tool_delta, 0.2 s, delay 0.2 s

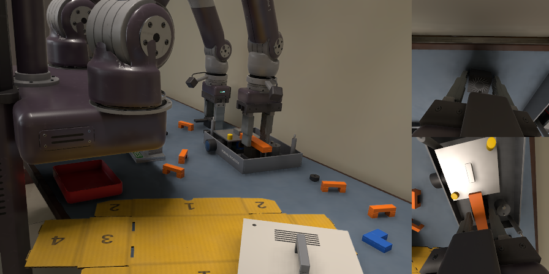R 137 302 922, 0 100 0, 91 0 41, 39. L 43 348 1206, 0 100 0, 41 0 -91, 58. Base. Camera 360, 2 31 95, 100 -6 0

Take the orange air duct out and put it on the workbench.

R500500500500500500461 L500500500 B500500500
